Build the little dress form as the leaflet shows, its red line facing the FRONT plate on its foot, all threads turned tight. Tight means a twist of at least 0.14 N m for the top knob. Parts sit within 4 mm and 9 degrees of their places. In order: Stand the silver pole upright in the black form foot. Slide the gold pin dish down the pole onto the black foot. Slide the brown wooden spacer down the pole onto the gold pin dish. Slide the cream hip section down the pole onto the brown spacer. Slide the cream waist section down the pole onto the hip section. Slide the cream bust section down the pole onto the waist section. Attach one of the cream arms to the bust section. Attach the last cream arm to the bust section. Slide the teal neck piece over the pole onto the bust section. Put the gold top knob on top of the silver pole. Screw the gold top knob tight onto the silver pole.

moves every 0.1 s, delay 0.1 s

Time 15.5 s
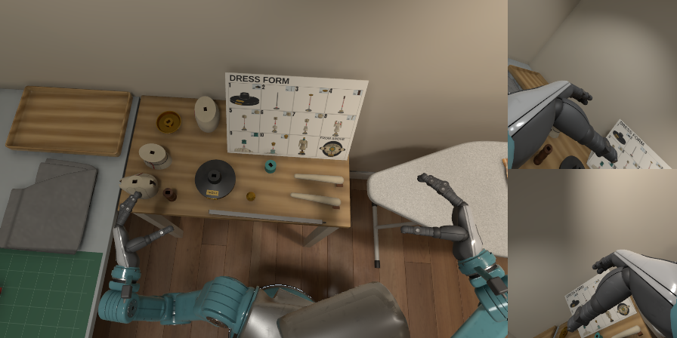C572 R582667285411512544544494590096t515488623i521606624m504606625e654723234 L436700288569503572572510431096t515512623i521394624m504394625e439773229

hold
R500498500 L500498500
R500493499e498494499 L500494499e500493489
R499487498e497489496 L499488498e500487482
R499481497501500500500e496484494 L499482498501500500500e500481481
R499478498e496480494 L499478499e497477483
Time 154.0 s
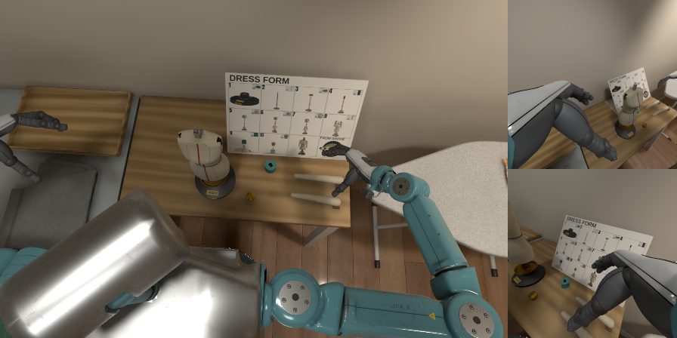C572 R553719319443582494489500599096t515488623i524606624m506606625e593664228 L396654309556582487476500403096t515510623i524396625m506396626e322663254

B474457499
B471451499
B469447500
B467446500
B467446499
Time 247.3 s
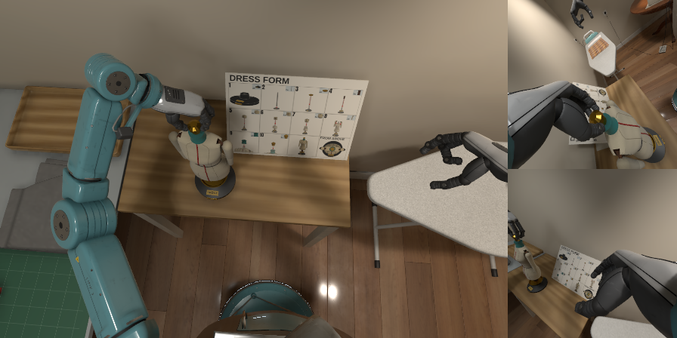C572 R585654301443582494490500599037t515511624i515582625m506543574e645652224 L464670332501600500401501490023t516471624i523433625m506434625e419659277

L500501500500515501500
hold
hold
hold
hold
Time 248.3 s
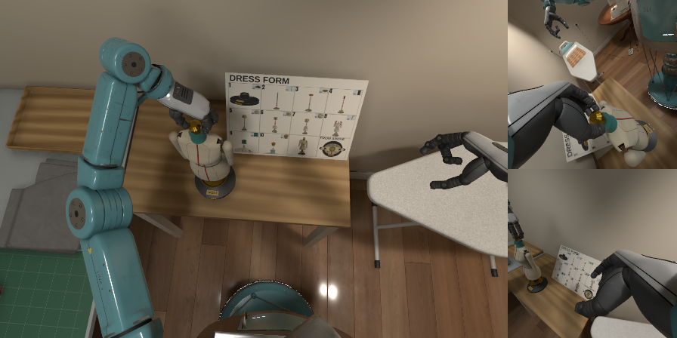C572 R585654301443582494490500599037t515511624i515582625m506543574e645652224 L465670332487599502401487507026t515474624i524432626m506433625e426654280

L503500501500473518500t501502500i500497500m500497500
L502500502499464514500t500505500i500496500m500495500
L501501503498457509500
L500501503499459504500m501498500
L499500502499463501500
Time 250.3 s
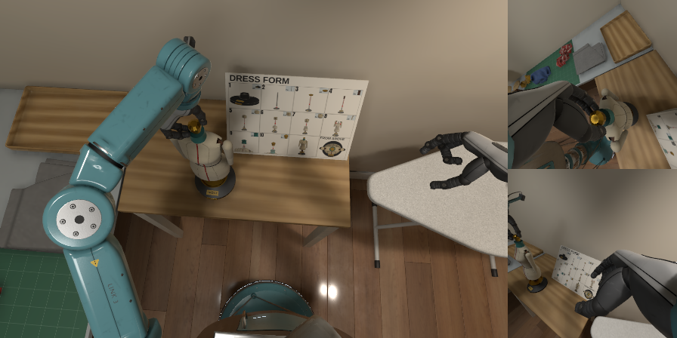C572 R585654301443582494490500599037t515511624i515582625m506543574e645652224 L464670331536593512586462535030t515475625i524431626m507431625e434625272

L500500500500493500500t500501500i500501500m500505500
Lm500505500
Lm500506500
Lt501495499i500504499m500501499
Lt501490498i500506499m500502498
Lt501491498m500501498
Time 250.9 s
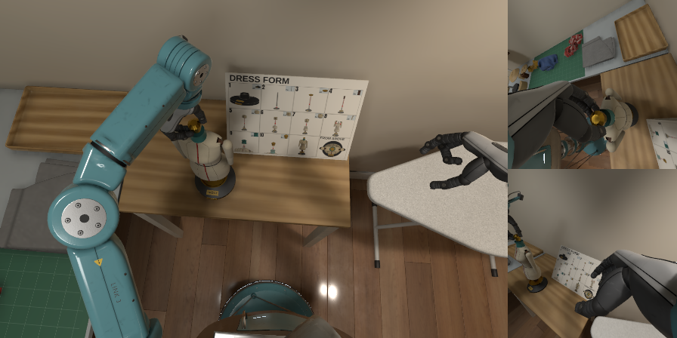C572 R585654301443582494490500599037t515511624i515582625m506543574e645652224 L464670331534593516581463545026t515476625i524434625m507436626e435625273

Lm500503499
Lt501491498i499505499
L499500500500507500500i499506498
L499500501500518500500t501491498m499504498
L499500502500531500500e494498497
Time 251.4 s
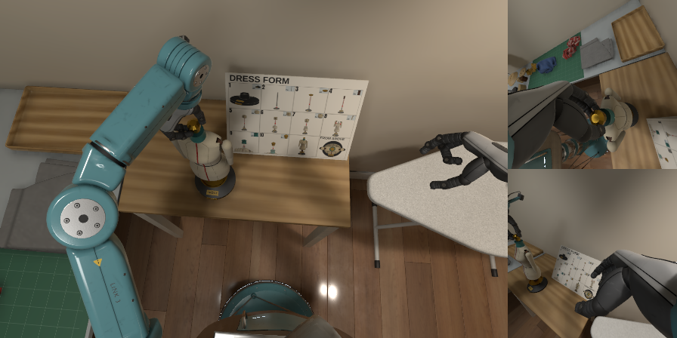C572 R585654301443582494490500599037t515511624i515582625m506543574e645652224 L464670331535593513584463539024t515474624i524434626m507436625e435625272

L499500504500544500500
L499500504500553500500
L501500504500556500500e486502496
L502500503500557500500e486501495
L503500503500557500500
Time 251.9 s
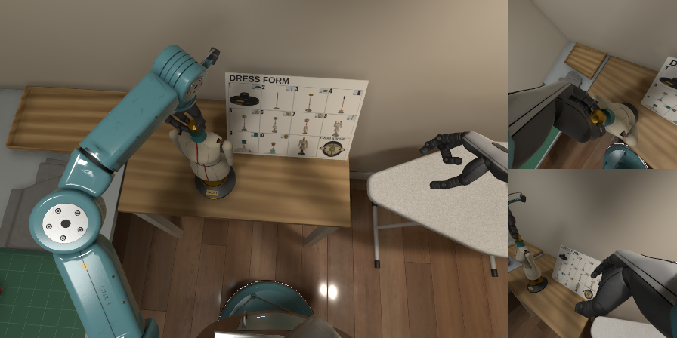C572 R585654301443582494490500599037t515511624i515582625m506543574e645653224 L464670332533593482585463462024t515474624i524434625m506436625e430625271

L503500503500556500500
L503500502500556500500
L503500501500557500500e490507499
L504499500500557500500
L504499499500556500500
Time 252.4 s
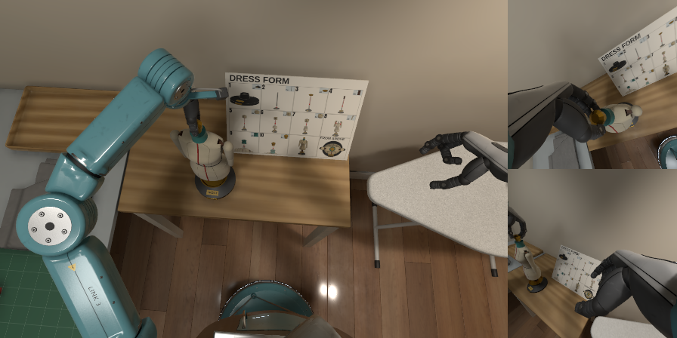C572 R585654301443582494490500599037t515511624i515582625m506543574e645652224 L464670332501593462512462408024t515474624i524434625m506436625e424629270

L504500499500556500500t500491498m500502499
L503500498500557500500e500510504
L502499497500557500500
L502499497500556500500m500503499
L502500497500556500500e509507507
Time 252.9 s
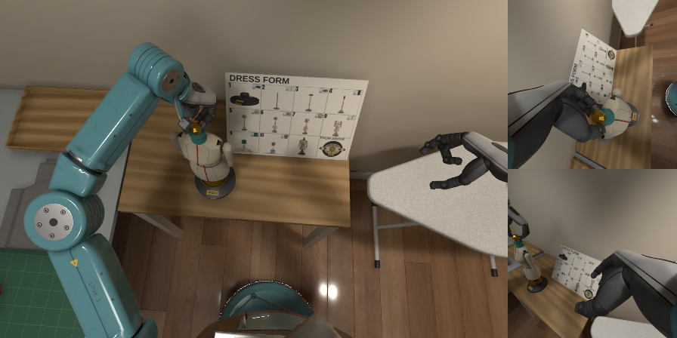C572 R585654301443582494490500599037t515511624i515582625m506543574e645653224 L465670332469593479428462442024t515474624i524434625m506436625e423634273

L502500496500557500500
L501499495500557500500
L499500496500557500500
L498500497500556500500e515501506
L498499497500556500500
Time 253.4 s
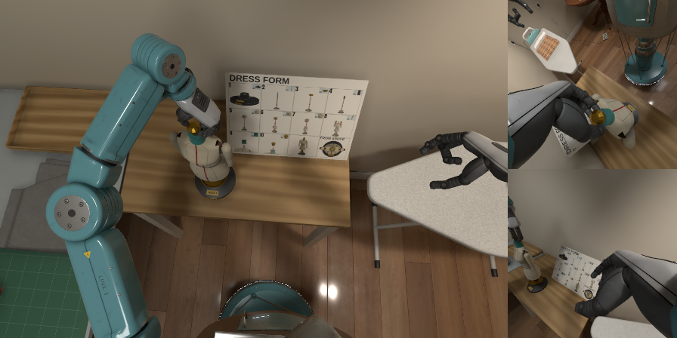C572 R585654301443582494490500599037t515511624i515582625m506543574e645652224 L465670332466593516412463531024t515474624i524434625m506436625e428638277

L498499497500557501500
L498500497500551501500e511495502
L498499498500540500500e507489498
L498499499500519500500t499495499i499503499m500502499
L500499500500494500500t501500500i500500501m500499500
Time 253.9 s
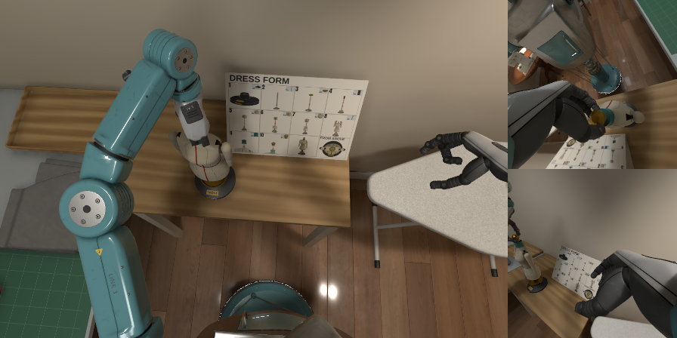C572 R585654301443582494490500599037t515511624i515582625m506543574e645652224 L465670331489593536465462586024t515474624i524434625m506436625e434636278

L502499501500472500500t500501500i500499500e497496498
L503500502500456500500t500502500i500499500m500498500
L503500502500447500500t500502500i500498499m500498500
L502500503500444500500t501503500i500497500m500497500e488496495
L501500504500443500500t501504500i500495500m500494500
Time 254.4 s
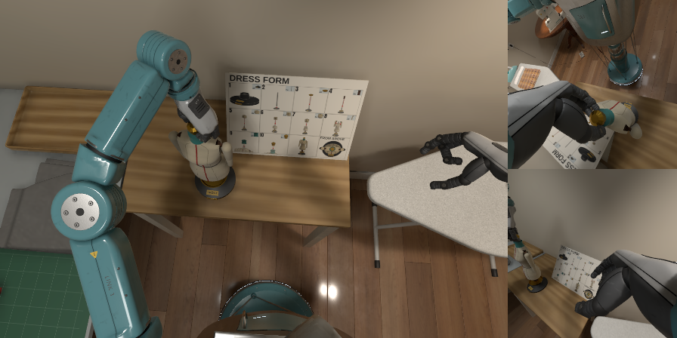C572 R585654301443582494490500599037t515511624i515582625m506543574e645653224 L465670331469592522420462547029t514476624i524432625m506433625e432635277

L501500504500443499500e486492491
L500500503500444499500t500501500e486491490
L499500503500444499500
L499500503500444500500
L498499504500443500500i499500500e494488490
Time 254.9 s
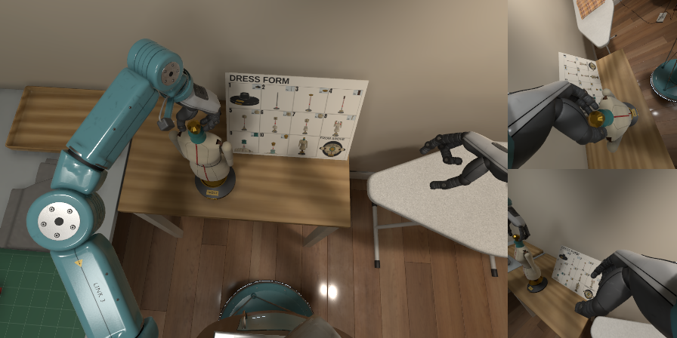C572 R585654301443582494490500599037t515511624i515582625m506543574e645653224 L465670332465593485418462457037t515479624i524427626m506428625e425631272

L498500503500443499500e497485490
L497500502501444499500
L497500501500444500500
L496499501500443500500e507486495
L497499500500443500500e510485495
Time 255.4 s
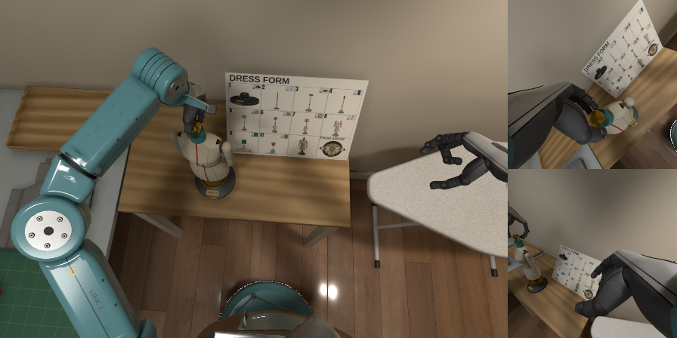C572 R585654301443582494490500599037t515511624i515582625m506543574e645653224 L464670332494593462494462408037t515479624i523427626m506428625e424625268

L497499499500444500500
L497500498500444500500e510497502
L497501498500443500500
L497501498500443500500
L498499497500444500500e516494502
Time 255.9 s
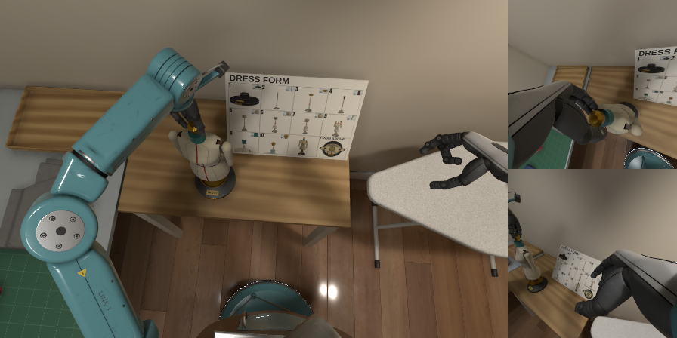C572 R585654301443582494490500599037t515511624i515582625m506543574e645653224 L464670332529592475575462446037t515479624i523427626m506428625e429621268

L499500496500444500500
L500500496500444501500
L500501497500450501500t500495500i500505500m500504500
L501500498500461500500e512500503
L500500499500475500500i500505500m500504500
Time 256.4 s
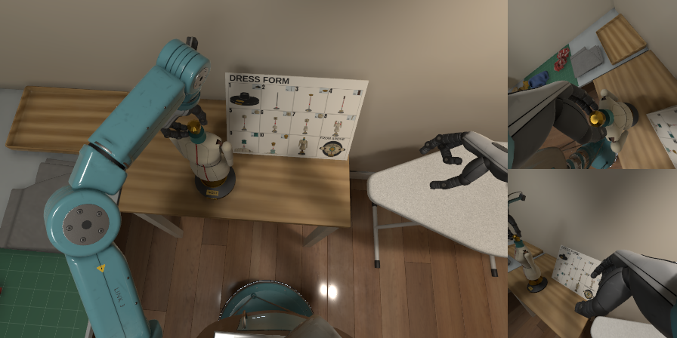C572 R585654301443582494490500599037t515511624i515582625m506543574e645652224 L464670332536593510588463530033t515477624i523429626m506429625e437620270

L500499499500488500500t500496500i500506500m500504500
Li500503500m500504500
Lt500501500i500500499m500504500
Lt500498499i500503499m500500499
L500500500500502500500t501492498i500505499m500502499
L500501501500512500500t501489498i499506499m500502499
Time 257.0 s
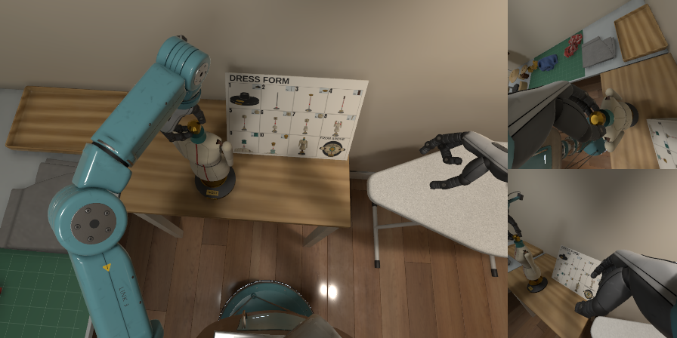C572 R585654301443582494490500599037t515511624i515582625m506543574e645653225 L464670331534593515581462544028t515476624i524433625m506434625e439619270

L500501502500524500500m500503499
L499501503500539500500i499506499m500503499
L499501504500550500500e487499496
L500501504500555500500t500490498m500504499e486499495
L502501504500556500500t500489497i499507498e485501495
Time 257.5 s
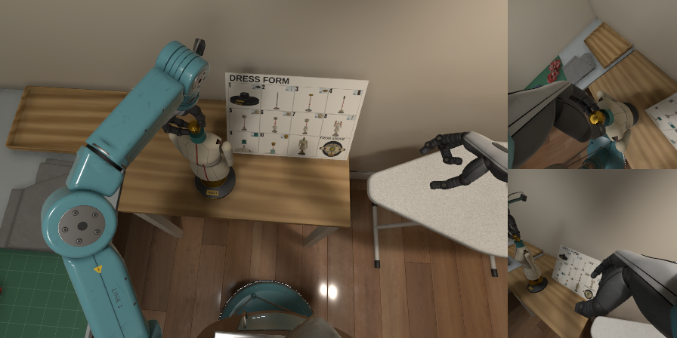C572 R585654301443582494490500599037t515511624i515582625m506543574e645653225 L464670332538593496593462498025t515474624i524434626m506434625e435620269

L502501504500556500500t501487497m500505499e484505497
L503501503500556500500e484507498
L503501502500556500500
L504501501501557500500m500504498
L504501501501557500500e488510501
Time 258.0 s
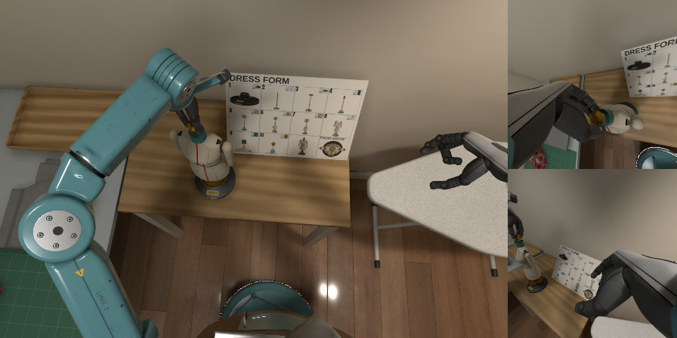C572 R585654301443582494490500599037t515511624i515582625m506543574e645653224 L464670332517593466548462421024t516474624i524434626m506434625e427622268

L503501500500556500500e492510503
L503501499500556500500
L504501498500557500500
L503501498500557500500e501512508
L502501497499556500500
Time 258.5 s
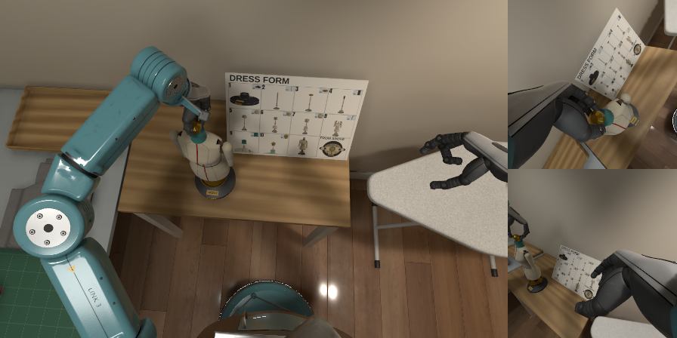C572 R585654301443582494490500599037t515511624i515582625m506543574e645652224 L465670332480593469457463418024t516474624i524434625m506434625e423629270

L502500497499556500500
L502500496500557500500e509509509
L501501496500557500500e511507508
L500500496500557500500t499489497e513506508
L499500496500556500500t499492498i499505499m500502499e514506509
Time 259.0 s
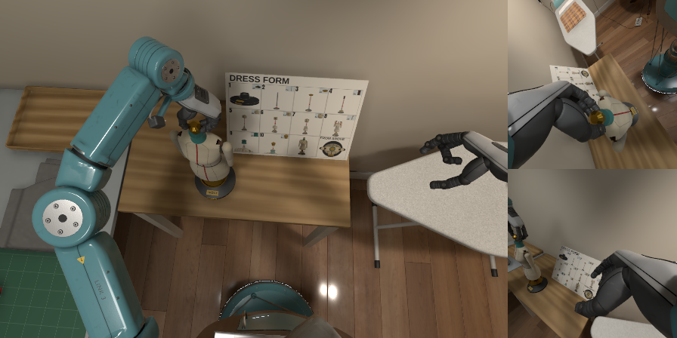C572 R585654301443582494490500599037t515511624i515582625m506543574e645652224 L465670332462593501408462494024t516474624i524434625m506434625e427633274

L498500497500556500500t499490498i499506499m500503499e514504507
L497501497499557500500t500492498
L498500497499555500500t500490498
L498500498500545500500t501489497m500504499
L498501499500531500500t500491498i500505498m500503499e505496500
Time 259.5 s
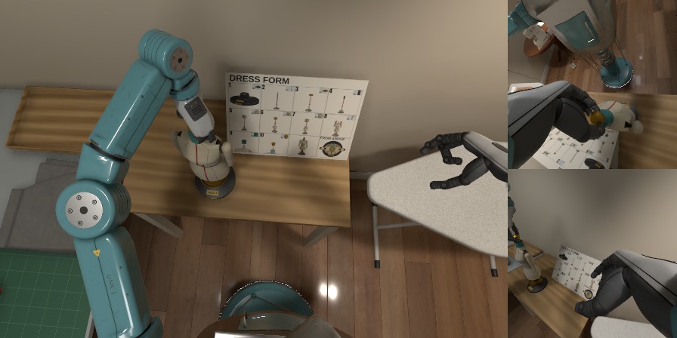C572 R585654301443582494490500599037t515511624i515582625m506543574e645653224 L465670331481593532445463575025t515474624i524434626m506434625e434636278

L500500500500507500500t500497500i500502500m500501500
L501500501500483501500t500501500i500499500m500499500
L502500502500463500500t500501500i499498500m500498500
L503501502500450500500t501502500i499498500m500498500e490497496
L503500502500444500500t501502500i500497500m500498500
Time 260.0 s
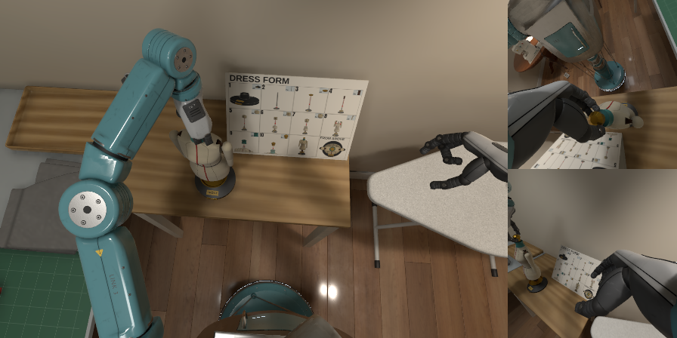C572 R585654301443582494490500599037t515511624i515582625m506543574e645653224 L465670331480593532445462575028t514476624i524433626m506432625e434635277

L502499503500443500500t501504500i500495500m500496500
L501500504500444499500t500504500i500495500e486494492
L500500504500444499500t500502500e486491491
L500500504500444500500e488491490
L499499503501444500500m500499500e489490491
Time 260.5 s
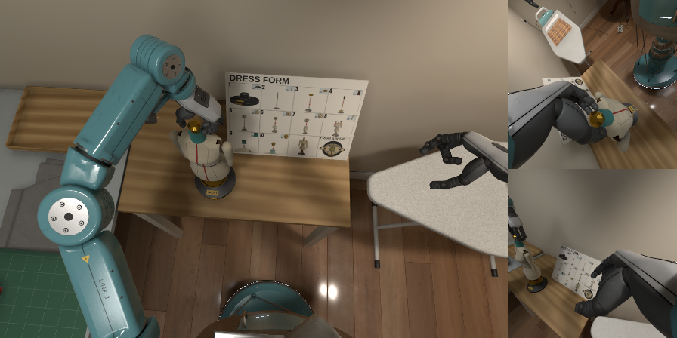C572 R585654301443582494490500599037t515511624i515582625m506543574e645653224 L465670332462593500408462493037t515479624i523427626m506428625e427632274

L498500503501443500500
L498500503500443499500
L497500503500444499500e499486492
L497500502500444500500
L497499501500443500500
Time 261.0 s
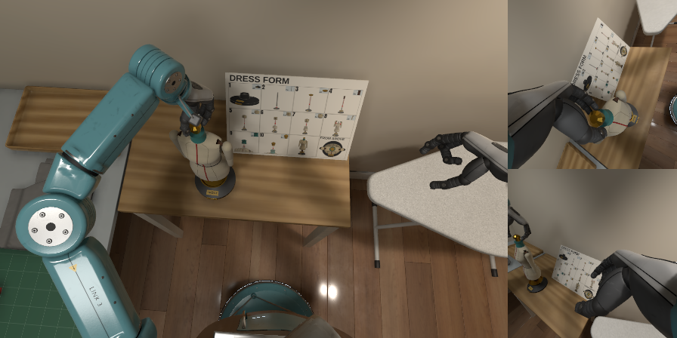C572 R585654301443582494490500599037t515511624i515582625m506543574e645652224 L465670332480593468457462418037t515479624i523427626m506427625e424627269

L497500500500443500500e508487495
L496500500501444500500
L497500499501444500500
L497500498500443500500
L497500498500443500500
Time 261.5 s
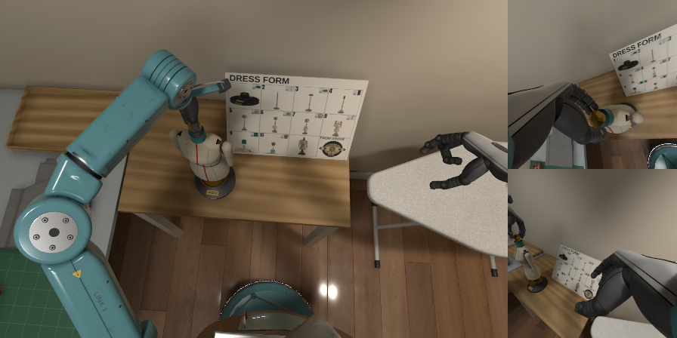C572 R585654301443582494490500599037t515511624i515582625m506543574e645652224 L464670332516593466548463420037t515479624i523427626m506427625e428621267

L498500497500444500500
L499500496500444500500
L499500496500444500500
L500500497500446500500t500497500i500505499m500502500e516499504
L500500497500455500500t500495500i500507499m500504500
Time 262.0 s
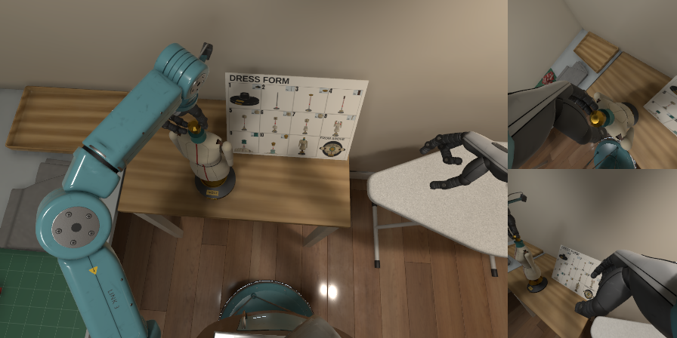C572 R585654301443582494490500599037t515511624i515582625m506543574e645652224 L464670332538593497593462499037t515479624i523427626m506427625e435620269

L501500498500467501500
L500500499500482501500t500496500i500504500m500504500
L500500500t500501500i500499500m500504500
L500500500500499500500m500504500
Lm500504500
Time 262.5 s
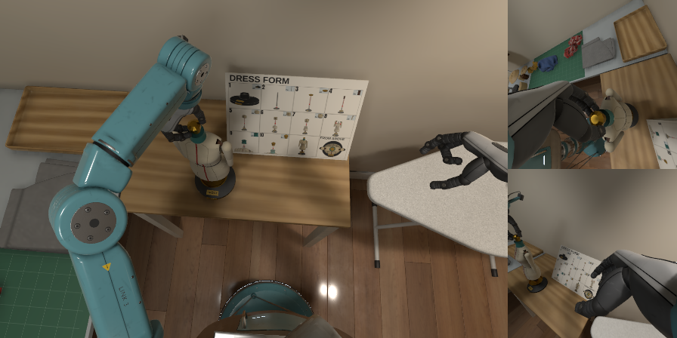C572 R585654301443582494490500599037t515511624i515582625m506543574e645652224 L464670332534593515582463544028t514476624i524433625m506433625e439620270

Lm500504500
Lt501499500i500499500m501500500
Lt501494499i500501500m500501499
Lt501492499i500502500m500501499
Lt501493499m500502499
L500501501500507500500t500495499i500502500m500504499
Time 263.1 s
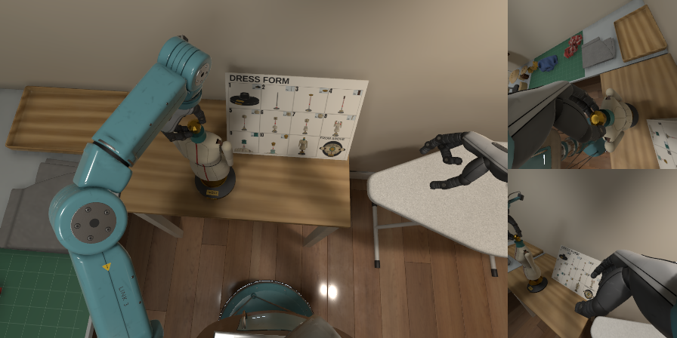C572 R585654301443582494490500599037t515511624i515582625m506543574e645652224 L464670332534593515582463544027t515475624i523432625m506434625e439620270

L499501501500518499500t500494499i500503499
L499502502500533499500t500493498i500504499m500505498
L499501504500546500500t500492498e489499496
L500501504500553500500t499491498m500505498e488499495
L501501504500556500500t499490498i499504499e485501496
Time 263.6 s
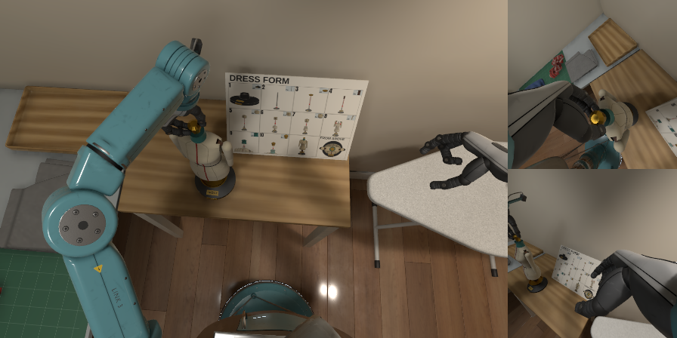C572 R585654301443582494490500599037t515511624i515582625m506543574e645652224 L464670332538593499592462505025t516475624i524433625m506436625e435620269

L502501503500557500500t499489498m500506499e484504497
L502500503500556500500t499488497i499505499m500506498
L503500503500556500500
L504501502501556500500e486508500
L504501501501557500500e488508500
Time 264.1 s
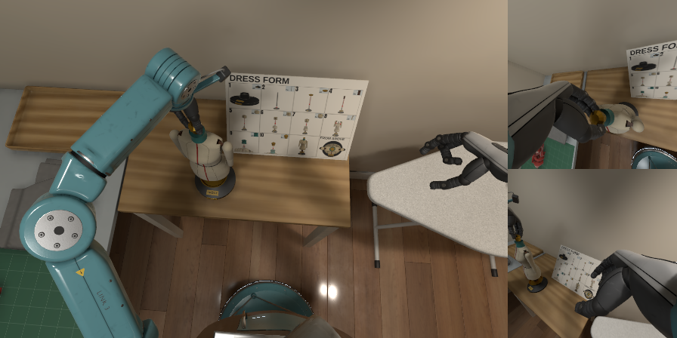C572 R585654301443582494490500599037t515511624i515582625m506543574e645653225 L464670332519592467554462425025t516474624i523434625m507436625e428622268

L504500500500557500500e490510501
L503500500500556500500e493513505
L503500499500556500500
L503500498500557500500
L503500497500557500500e502511507
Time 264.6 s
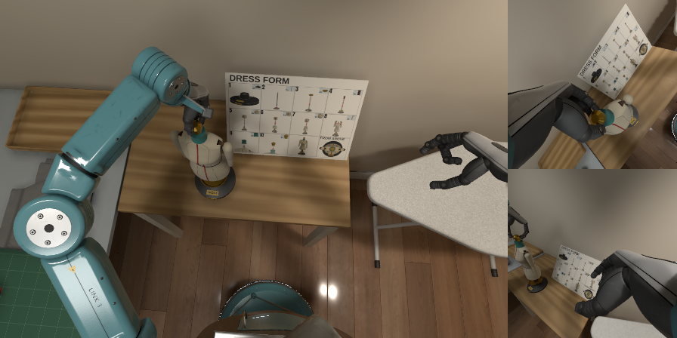C572 R585654301443582494490500599037t515511624i515582625m506543574e645653224 L465670332483593467464462415025t515474624i523433625m507436625e423628270

L502500497500556500500
L501500496500556500500
L501500496500557500500e510509508
L500500496500557500500e513505508
L500500496500557500500e514505508
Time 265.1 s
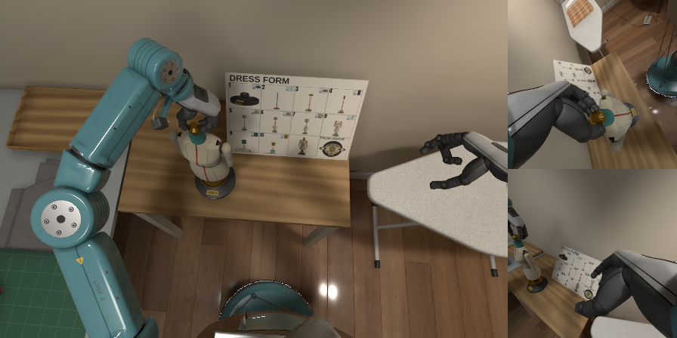C572 R585654301443582494490500599037t515511624i515582625m506543574e645653224 L465670332462593497408462486025t515474624i523433625m507435625e426634274

L499500496500556500500e515505509
L498500497500556500500e514504506
L497500498500556500500
L497500498500550500500
L498500498500539500500t499489498e507498502
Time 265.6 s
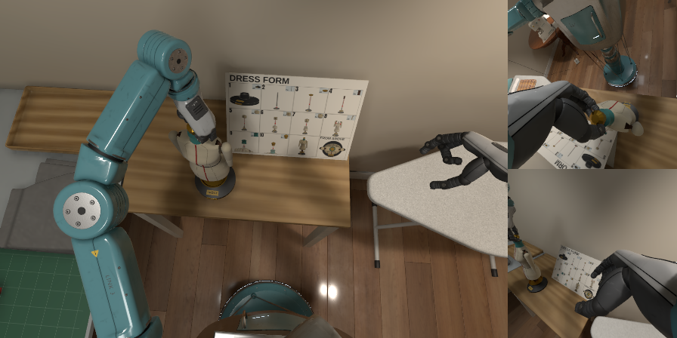C572 R585654301443582494490500599037t515511624i515582625m506543574e645653224 L465670331478593531440463570025t515474624i523433625m507435625e433636277

L499500499500517500500t499495499i500502499m500503499
L501500500500492501500t500501500i500499500m500499500
L502500501500470501500
L503500502500454500500t501501500i500498500m500498500e492497496
L502500503500446499500t501502500i500498500m500498500
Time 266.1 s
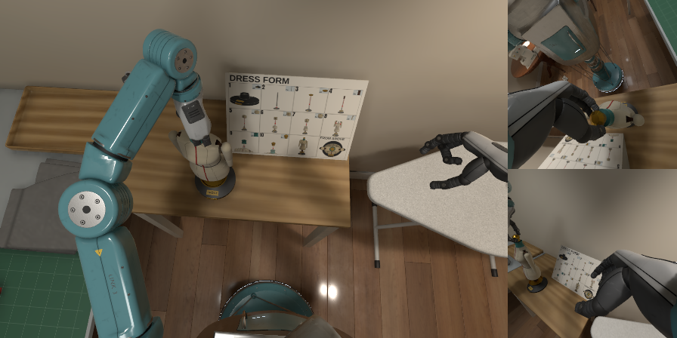C572 R585654301443582494490500599037t515511624i515582625m506543574e645652224 L465670331482592534450462578027t515476624i524432625m507434625e434636277

L501500503500444499500t501503500i500497500m500496500
L502500503500443500500t500503500i500497500e487493493
L501500504500443500500
L501499504500444499500m500497500
L499500504500444499500i500499500m500497500e489491491
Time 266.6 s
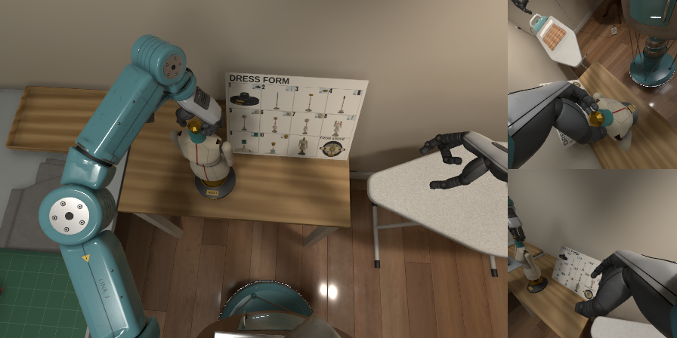C572 R585654301443582494490500599037t515511624i515582625m506543574e645652224 L465670332462592503408462500034t515478624i524429625m507430625e428633274

L498500503500444500500e491487489
L498500503500443500500
L498499503500443499500
L497500502500444499500e500486492
L496500501500444500500
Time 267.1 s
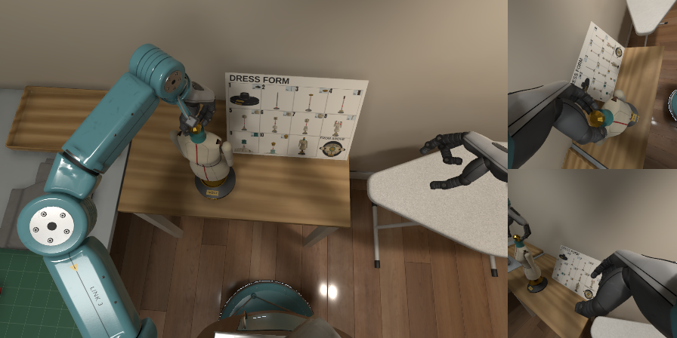C572 R585654301443582494490500599037t515511624i515582625m506543574e645652224 L465670332478593469451462421036t515479624i524428625m507427625e424628270

L497500500500444500500
L497500500500443500500e509487495
L496500500500443500500
L497499499500443500500e510495500
L497500498500444500500
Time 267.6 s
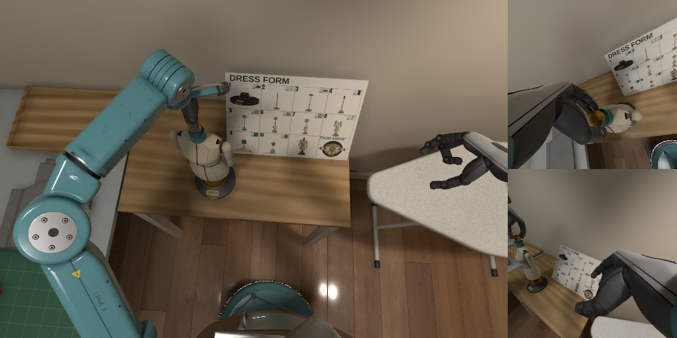C572 R585654301443582494490500599037t515511624i515582625m506543574e645652224 L464671332514592465541462417036t515479624i524428625m507427625e427621267

L498501497500444501500
L498500497500444501500
L499499496500444500500e517496503
L500500496500444500500e517497503
L500500497500450500500t500495500i500504500m500505500e514499504
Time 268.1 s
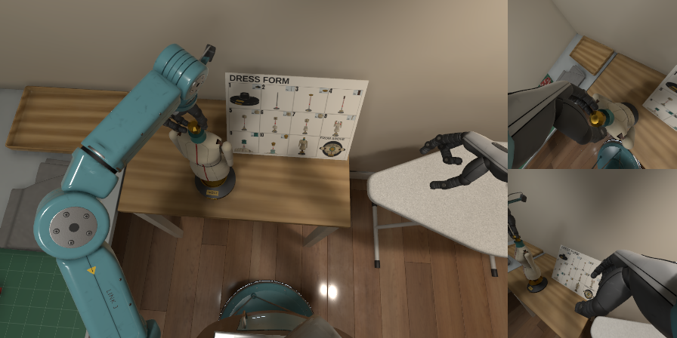C572 R585654301443582494490500599037t515511624i515582625m506543574e645653224 L464670332537593493592462491036t515479624i524428625m507427625e434620269

L501500498500461500500
L500500499500476500500i500504500m500505500
Lt500496500i500504500m500505500
L500500500t500502500i500504500m500505500
Lt500501500i500499500m499500500
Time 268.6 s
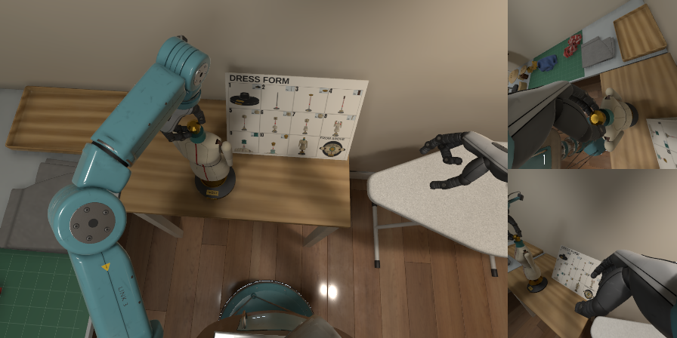C572 R585654301443582494490500599037t515511624i515582625m506543574e645652224 L464670332535593515581462544028t515475624i524432625m507433625e438620270

Lt500494499i500501500m500501499
L500500500500500500500t501487498i499503499m500502499
Lt501487497i499506499m500506498
Li499506498
Lt501488497i499508498m499508497
L500501501500505500500
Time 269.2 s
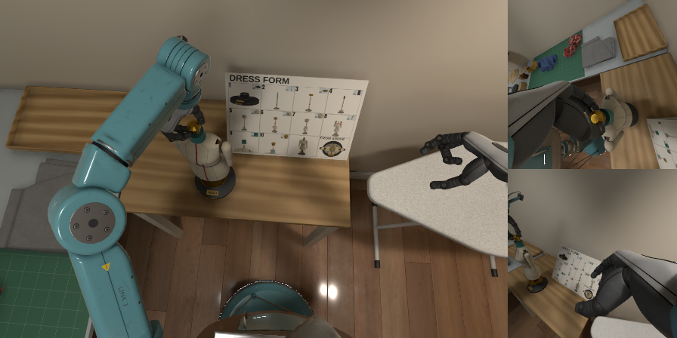C572 R585654301443582494490500599037t515511624i515582625m506543574e645652224 L464670331535593515581462544025t515473624i524433625m506434625e438620270

L500501501500516500500
L499501502500529501500
L499501503500543501500e490499496
L500501504500552500500
L501501504500556500500
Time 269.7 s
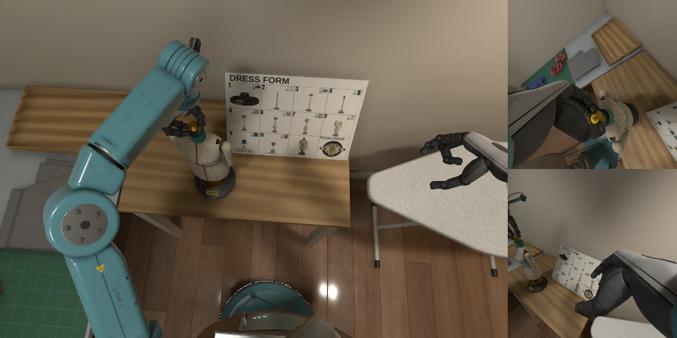C572 R585654301443582494490500599037t515511624i515582625m506543574e645652224 L464670332538593501592463509024t516473624i524433625m506435625e436620269

L501501504500557500500e485503497
L502501503500557500500e486503497
L503501503500556500500
L504501502500556500500
L503501501500556500500e488510501
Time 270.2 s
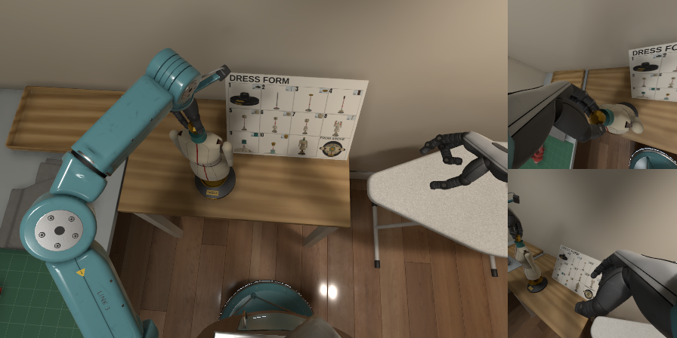C572 R585654301443582494490500599037t515511624i515582625m506543574e645653224 L464671332521592468557462427024t516473624i524434625m506435625e428622268

L504501501500556500500
L504501500501557500500
L504501499500557500500t499488497i499506499e494513504
L503501498500556500500e498510505
L503501497500556499500
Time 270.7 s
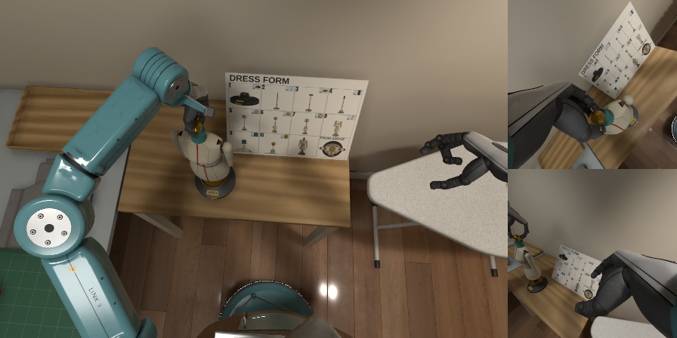C572 R585654301443582494490500599037t515511624i515582625m506543574e645653224 L465671332484593466468462413024t516473624i524433625m506435625e423628270

L502501497500557499500
L501501497500557500500m501506498e508509508
L501501496500556500500
L501500496500556500500
L500500496499557500500
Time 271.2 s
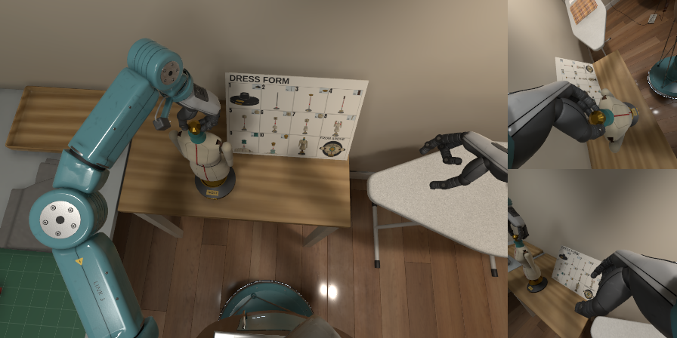C572 R585654301443582494490500599037t515511624i515582625m506543574e645653224 L465671332463593496409463482025t515474624i523434625m506435625e426633274

L499501496499557500500e516505508
L498501496500557500500e514501506
L498500497500557500500e514502505
L497500498500551500500
L498501499500540500500
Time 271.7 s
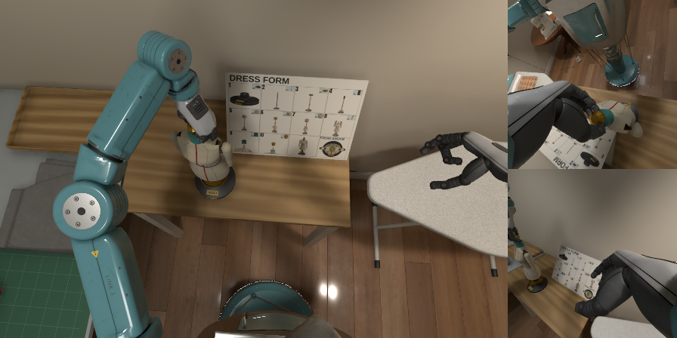C572 R585654301443582494490500599037t515511624i515582625m506543574e645653224 L465671331477593530437463568025t515474624i523433625m507435625e433636277

L498501499500522500500t500493499i500504499m500503499e504496501
L500500500500497501500t500499500i500501500m500501500
L502500501500474501500t500501500i500499500m500499500
L503500502500457500500t500501500i500498500m500498500
L502501502500448499500t501501500i500497500m500497500e488497496
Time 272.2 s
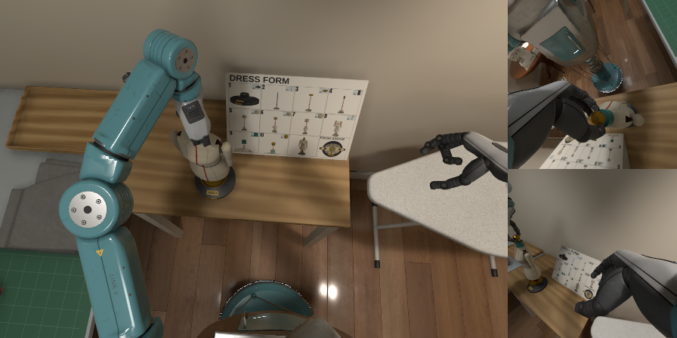C572 R585654301443582494490500599037t515511624i515582625m506543574e645652224 L465671331483592534452462579027t514475624i524433626m507434625e434635277

L502500503500444499500t501502500i500497500m500497500
L502499503500443500500t501504500i500496500m500496500
L501500504500443500500t500503500i500496500m500496500e487492492
L500500504500444500500
L499499503500444499500i500499500
